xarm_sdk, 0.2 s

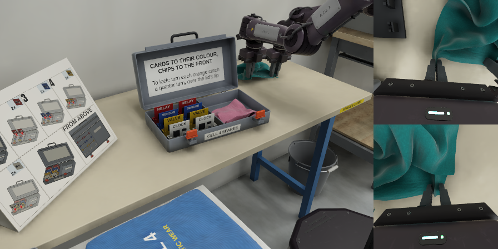R 595 7 15, 12 0 -99, -13 -99 -1, 15. L 591 160 46, 8 0 -100, 0 -100 0, 3. Base. Camera -432 1086 638, 73 -43 -53, -51 -86 0
right.set_servo_cartesian([594.7, 7.2, 14.6, -179.2, -6.8, -7.7])
right.set_gripper_position(119)
left.set_servo_cartesian([591.1, 160.4, 45.7, -179.9, -4.7, 0.1])
left.set_gripper_position(21)
base.move(0.0, 0.0, 0.0)

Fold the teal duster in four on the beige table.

right.set_servo_cartesian([593.9, 7.3, 12.1, -179.1, -6.7, -7.8])
right.set_gripper_position(116)
left.set_servo_cartesian([591.4, 160.5, 45.4, -179.9, -4.7, 0.1])
left.set_gripper_position(8)
base.move(0.0, 0.2, 0.0)
